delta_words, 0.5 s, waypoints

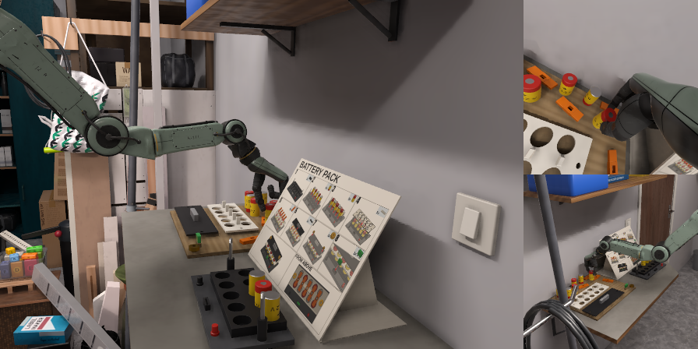R 35 358 1247, 0 100 0, 98 0 18, 14, tips 20 32 149, 21 78 150, 8 52 84, -14 49 75. Base. Camera 453, 0 20 98, 100 -2 0

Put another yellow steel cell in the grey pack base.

R left 29 up 58 near 75 cw 1 close 14t501512497i501488497m500500493r500501494
